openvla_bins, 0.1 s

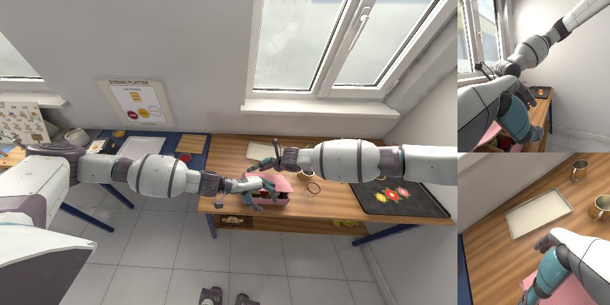R 151 87 844, -76 36 54, 57 -3 82, 119, tips 21 -14 152, 30 128 154, 5 130 155. L 151 203 617, 60 72 35, -77 64 1, 50, tips 21 -23 154, 30 -93 154, 6 -93 155. Base. Head 11 48. Camera 802, 0 -66 -75

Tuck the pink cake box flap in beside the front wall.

129 134 127 128 128 128 255 128 128 128 128 128 128 128 128 128 129 127 131 128 128 128 107 128 128 128 128 128 128 128 128 128 128 128 128 128 128
